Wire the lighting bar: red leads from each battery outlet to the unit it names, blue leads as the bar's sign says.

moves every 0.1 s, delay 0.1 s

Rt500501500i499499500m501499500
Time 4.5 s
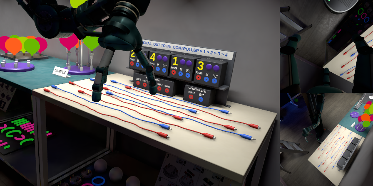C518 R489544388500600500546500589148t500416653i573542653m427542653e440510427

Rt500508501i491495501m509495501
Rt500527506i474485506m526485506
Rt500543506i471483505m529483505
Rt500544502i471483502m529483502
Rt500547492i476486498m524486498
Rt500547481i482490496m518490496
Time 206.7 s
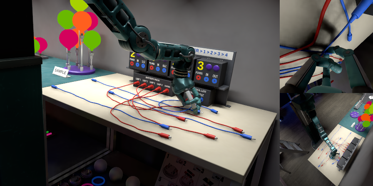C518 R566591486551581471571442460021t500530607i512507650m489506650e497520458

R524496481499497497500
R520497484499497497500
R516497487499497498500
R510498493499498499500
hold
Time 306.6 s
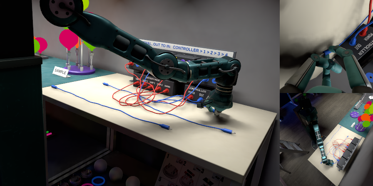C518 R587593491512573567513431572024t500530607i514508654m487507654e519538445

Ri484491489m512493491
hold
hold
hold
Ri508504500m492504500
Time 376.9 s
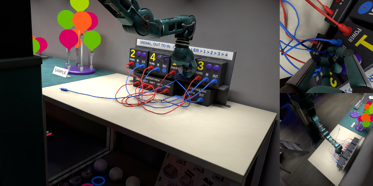C518 R557563524532584544551446567021t500530607i511506650m488507650e497508467

hold
hold
Ri494497495m506497495
Ri512507498m488507498
hold
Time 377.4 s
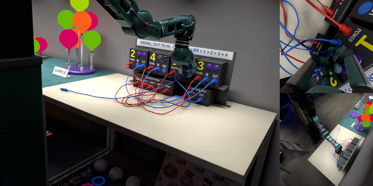C518 R557563523533583544550445567022t500530607i511507649m488507649e497508467

Ri512507497m488507497
Ri505503502m495503502
Ri499499505m501499504
Ri489493503m504498505
Ri488493502
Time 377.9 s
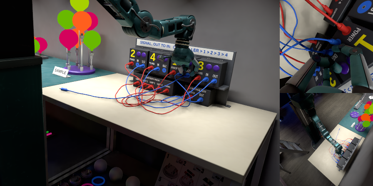C518 R557562524533583545550444567038t500530607i522513651m477513650e497508467

Ri495497502m503498501
Ri503502501
Ri507504501
R500500500i505503500
R500499499500500499500i502501500
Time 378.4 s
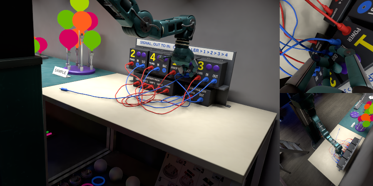C518 R557562524533583545550445567032t500530607i518510653m481511652e497508467

R497493495503500496500
R491487490507500492500
R486483485511500488500
R481483482512498486500
R476488482510494486500
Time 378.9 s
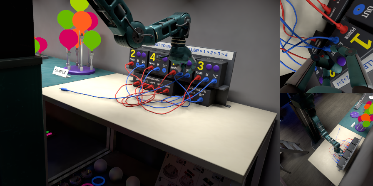C518 R553556520543573553541431560033t500530607i519511653m481511652e485524457

R472493483508490487500
R468498484505486489500
R466501484502484490500
R465503487500484490500
R464504491499483491500
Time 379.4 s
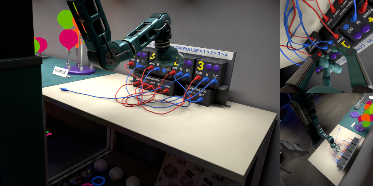C518 R537554512543557570512420559033t500530607i519511653m481511652e467536442

R461505495498482492500
R458505498498482493500
R453506502498482495500
R451507504498482496500
R451507506498482497500
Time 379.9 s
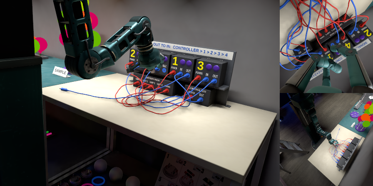C518 R513556511526555579482422560033t500530607i519511653m481511652e454541432

R451507508498482498500
R453507509497481498500
R454507509497481498500
R454506509496481499500
R454506509496481499500
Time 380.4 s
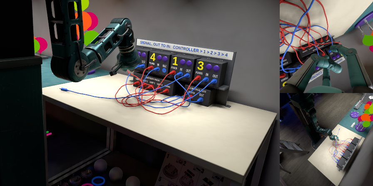C518 R487560516501559581459427554033t500530607i519511653m481511652e448541428

R455506510496481500500
R455507510495481500500
R455506510495481500500
R455506510495481500500
R455506510495481501500
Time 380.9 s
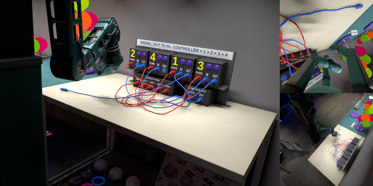C518 R462564521475566571441432543033t500530607i519511653m481511652e448541432

R455506510494482501500
R455505511494482500500
R455505511493482500500
R459507510492482500500
R462510509491483499500
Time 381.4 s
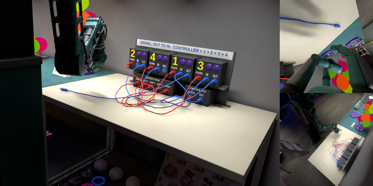C518 R437567527454573551429436529033t500530607i519511653m481511652e447539444

R465516508489486500500
R468523507487490500500
R472529505488495500500
R477531503490499500500
R484527501493501500500
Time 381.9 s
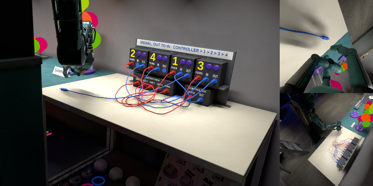C518 R420579530447581525424441528033t500530607i519511653m481511652e442534457

R490519501
R496510500
R499503500
hold
hold
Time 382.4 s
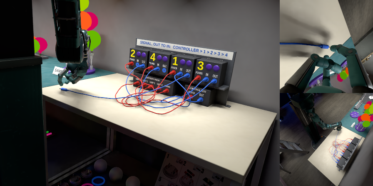C518 R416586531447582522424442531033t500530607i519511653m481511652e441534458

hold
R501508500
R501515500
R500517500
R500513500
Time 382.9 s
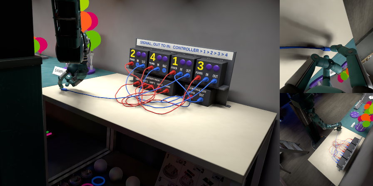C518 R416591531447582522424442531033t500530607i519511653m481511652e441534458

R500507500
hold
hold
hold
R500500500
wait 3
Ri492495500m509495500
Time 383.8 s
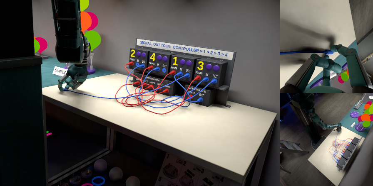C518 R416593531447582522424442531033t500530607i519511653m481511652e441534458

Ri477487487m522487488
Ri476486485m523487486
Ri477487483m523487483
Ri477487483m523487483
hold
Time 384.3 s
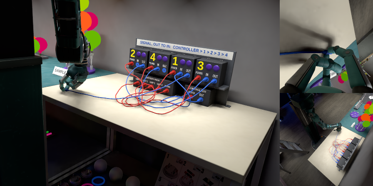C518 R416593531447582522424442531021t500530607i511507650m488507650e441534458

hold
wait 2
R500484500
R501468500
R506459503503501500500
R511460505507503501500
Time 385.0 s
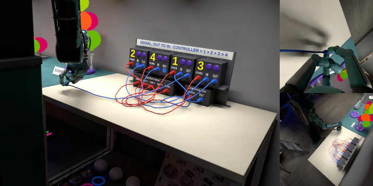C518 R417582531447581524425442531021t500530607i511507650m488507650e442534458

R514469506508509501500
R516480507508514502500
R518486509508516502500
R521487510507517502500
R521488511507517503500
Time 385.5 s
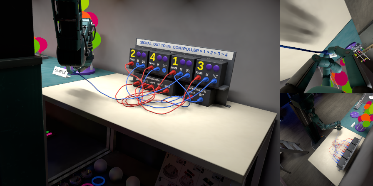C518 R427570536454575547434435539021t500530607i511507650m488507650e444536453

R521488511507517503500
R521489510506517503500
R521488510505518503500
R521489511505518504500
R521490510505517504500
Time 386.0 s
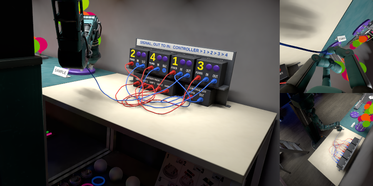C518 R439563542469566568453427550021t500530607i511507650m488507650e446537450

R521491510504517504500
R521491509503518504500
R522492508503518505500
R522493508502518505500
R521493508502518505500
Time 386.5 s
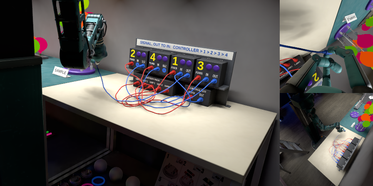C518 R451559547488560579477421557021t500530607i511507650m488507650e448537451

R522494508501518505500
R522495507501517505500
R522496506501517506500
R522497505500518506500
R522497505500518505500
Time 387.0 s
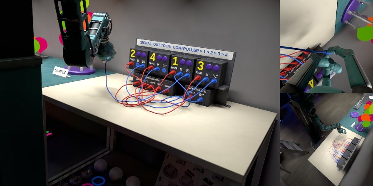C518 R463556550508559581504419558021t500530607i511507650m488507650e450535454

R524498505500518505500
R525498505499518505500
R525498506498518505500
R525499506497517505500
R524500507497517505500
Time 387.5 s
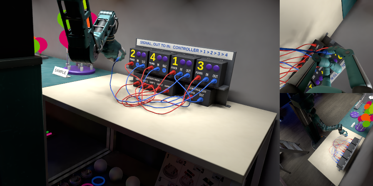C518 R477555552528562573530422555021t500530607i511507650m488507650e454532461

R522502509495516505500
R523506513491513504500
R524510517488508504500
R521511518487504503500
R515510515487501503500
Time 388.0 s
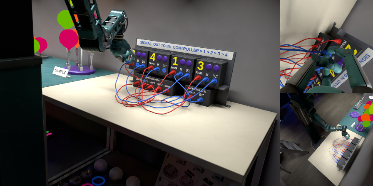C518 R490560559536575555547434559021t500530607i511507650m488507650e460521476

R509508511489499503500
R506506508492499502500
hold
hold
hold
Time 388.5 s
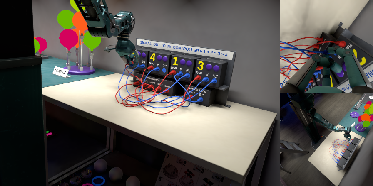C518 R493563562534582546549443566021t500530607i511507650m488507650e464512485

hold
hold
R502500503
R504499505
R505499505
R504500504
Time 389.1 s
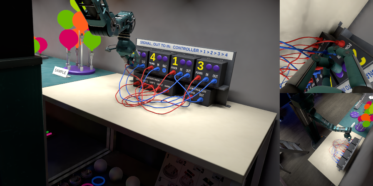C518 R494562564534582546549443566021t500530607i511507650m488507650e464511486

R502500504
R502500504
R502499503
R502499502
R501500502
